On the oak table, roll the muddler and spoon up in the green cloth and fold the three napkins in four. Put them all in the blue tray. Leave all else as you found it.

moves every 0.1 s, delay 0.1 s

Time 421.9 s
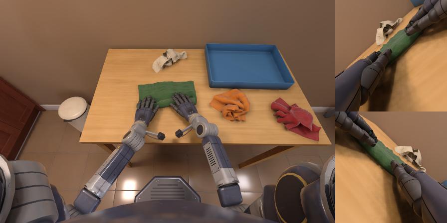C560 R518675348486593535464462585028t555604574i527642599m505652604r482645597l460623585e551631233 L477674342505593537488537408029t556396575i526357597m504347602r482355597l460376584e431629231 E500560

Rm500504493
Rm500505491
Rm500505491
R500499501m500503496 L499500501
R499499504m501501499 L499500503
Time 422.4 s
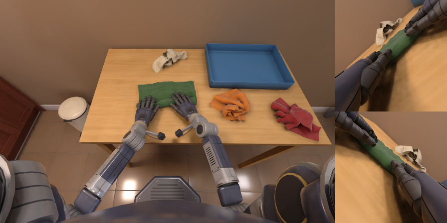C560 R518675348486593535464462585030t555604574i527643597m504655600r482645597l460623585e551631233 L477674342505593537488537408029t556396575i526357597m504347602r482355597l460377585e431629231 E500560

R499500506 L500500506
R499501509 L499500509
R499500511 L498500510
R499500511 L498500511
R498501511 L498501512
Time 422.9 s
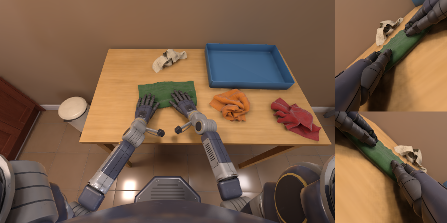C560 R517675353486593535464462585030t556604574i527643597m505656599r482645597l460623585e553632238 L476675346505593537488537408029t556396574i526357597m504347602r482355597l460377585e435630233 E500560

R498502512 L498501512
R498502511t499499502 L498501511500499500500
R499503509 L498502510
R500503507 L499502508
R500503504t499499503 L499502504t499501502
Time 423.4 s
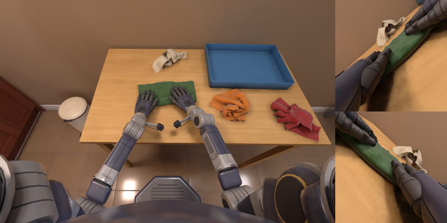C560 R516675360485592535464462585030t555605573i527643597m505656599r482645597l460623585e555632246 L476675353505592538489538408029t556395573i526357597m504347602r482355597l460377585e440632237 E500560

R500503502 L499502502
hold
Rt498499503
Rt499499503 Lt500501502
R501504499
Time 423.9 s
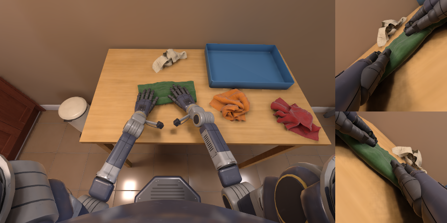C560 R516675361485592536464461585030t556604574i527643597m505656599r482645597l460623585e555632248 L475675355505592538489538408029t555396574i526357597m504347602r482355597l460377585e442632238 E500560

R501504500 L499502500
R501504502t500498503 L499502502t500501502
R500504505t499498503 L499502505
R499504507t498499503 L498503507t500501502
R499505508t498499503 L498503508
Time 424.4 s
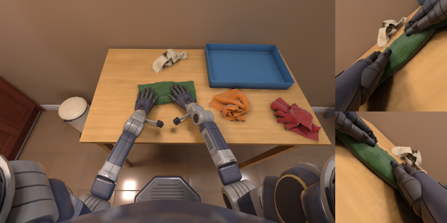C560 R515675363485592536464461585031t556603575i527643597m505656599r482645597l460623585e556632249 L475675356505592538489538408029t556396574i526357597m504347602r482355597l460377585e443632239 E500560

R499504508t498500502 L498503509t501502502
R499504509 L498503510t500501502
R500505510 L498503510
R500505509t499499502 L498503509
R500505507 L497503507
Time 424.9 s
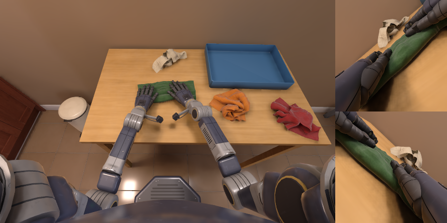C560 R515675369485592536464461585030t556604574i527643597m505656599r482645597l460623585e557632255 L475675362505592538489538408030t556396575i526357597m504347602r482355597l460377585e449632243 E500560

R500504504 L498503505t501501501
R500503502t499499502 L498502503
hold
Lt502501500
hold
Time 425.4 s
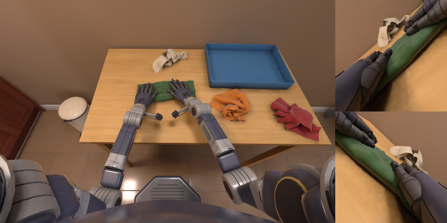C560 R514675371485592535464462585031t555604575i527643597m505656599r482645597l460623585e558631258 L474675364505593537489538408030t556397575i526357597m504347602r482355597l460377585e451632245 E500560

Rt500500501 Lt500501500
Rt501500500
R500504500 L500502500
R500504503t499500501 L500502503t501500501
R500504506 L500502505t500500501
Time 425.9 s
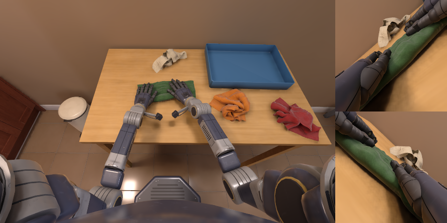C560 R514675372485592535464462585031t556604574i527643597m505656599r482645597l460623585e558631259 L474675365505593538489538408030t555397574i526357597m504347602r482355597l460377585e452632245 E500560

R499504508 L499502508t498499500e510499507
R499504509 L498502510t500500501e512499509
R499504510t499499501 L498502511t501501500e511499511
R499503511t502499500 L498502512e510498512
R499502511t501499500 L498501511e509498512
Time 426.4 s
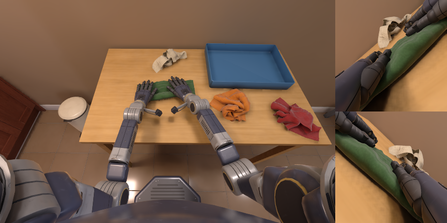C560 R514675377485593535464462585030t554604575i527643597m505656599r482645597l460623585e558630264 L473675370505593537489538408030t555396575i526357597m504347602r482355597l460377585e457632249 E500560

R498502510 L498502511t501500500
R498502509t501500500 L498503510
R498502507t502499500 L498502508
R499502505t500500499 L498503505
R500502503t499500500 L499503502
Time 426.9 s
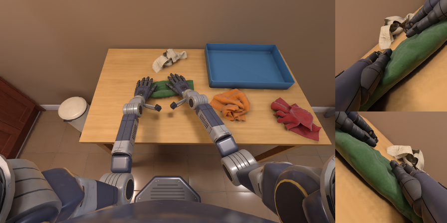C560 R513675383485593535464462585031t556603575i527643597m505656599r482645597l460623585e558628271 L472675376505593538489538408030t557397574i526357597m504347602r482355597l460377585e460631255 E500560

hold
Rt499501500
Rt498501500 L499503499
Rt500501500 Lt499500500
hold
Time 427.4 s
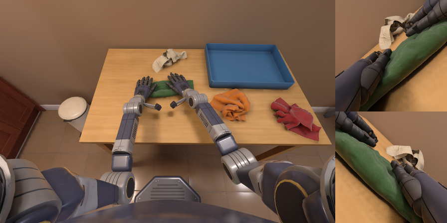C560 R513675383485593535464462585030t555604574i527643597m505656599r482645597l460623585e558627272 L472675376505593537489538408030t556396574i526357597m504347602r482355597l460377585e461630256 E500560

R500500499 L499501499
R500496499t501500500 L499497498
R500492498t501500500 L500493498
R501488498t499500500 L500489498
R501486497t499500500 L500486498t501500500
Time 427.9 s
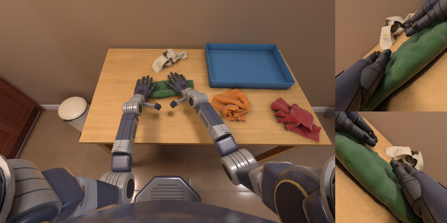C560 R513673383486593535464462585031t557604574i527643597m505656599r482645597l460623585e558627271 L472673376505593537489537408030t555396574i526357597m504347602r482355597l460377585e461630255 E500560

R500486496 L500486496
R501485490498501499500 L501485491499501500500
R503483484497502499500 L501483485497501500500
R504482478496502499500 L501482480495502501500
R506481473495503498500 L501481476494502501500
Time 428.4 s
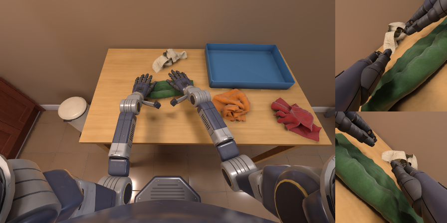C560 R514665377487594532465465587031t556604574i527643597m505656599r482645597l460623585e557629266 L472664371505594534488535407030t556396574i526357597m504347602r482355597l460377585e459631252 E500560

R507481472494503498500 L501481474494502501500
R506482472494503498500 L502482474494502501500
R505484473495503498500 L502485476495501501500
R505487476495502498500 L501487478495501500500
R504490482496501498500 L500490484496501500500
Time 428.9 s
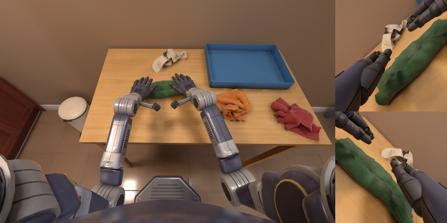C560 R517655362492597523469475592031t556604574i527643597m505656599r482645597l460623585e556631256 L473655357504597524484525404030t556396574i526357597m504347602r482355597l460377585e453632247 E500560

R503493489498501499500 L501494490
R501497494 L501498494499501500500
L500499498499501500500
hold
hold
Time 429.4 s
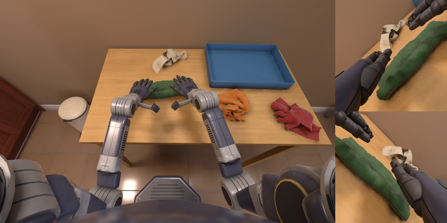C560 R518653358493598521470478593031t556604574i527643597m505656599r482645597l460623585e556632254 L473653354504598521483521404030t556396574i526357597m504347602r482355597l460377585e452632245 E500560

R499504499501499500500 L501503498502499500500
R499508498503499501500 L502507496504499500500
R499511497505499502500 L503511495505500499500
R499513498506498502500 L504514496505500499500
R499514498506498502500 L504515496506499499500
